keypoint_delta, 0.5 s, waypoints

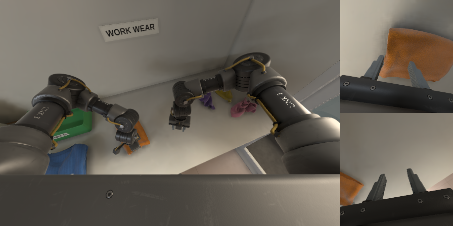R 52 615 302, 0 100 0, 98 0 -18, 49. L -214 682 233, -10 98 14, -55 -17 81, 57. Base. Head 0 56. Camera 747, 0 83 56, 100 0 0

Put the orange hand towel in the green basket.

R500500500 L500538500501499500501499500 B500500500
